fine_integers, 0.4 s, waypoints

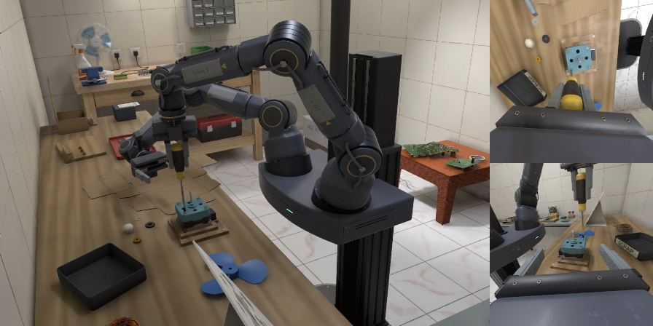R 468 -208 131, -26 96 -7, 97 26 0, 110. L 466 -29 229, 0 0 -100, -97 25 0, 29. Base. Camera 727 977 640, -38 -84 -38, -90 43 -5
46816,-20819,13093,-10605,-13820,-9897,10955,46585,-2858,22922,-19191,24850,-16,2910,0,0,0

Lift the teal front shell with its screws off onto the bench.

46271,-17361,14227,-13146,-16097,-8680,10555,46499,-2771,26975,-19193,24868,-32,0,3,-6,-2
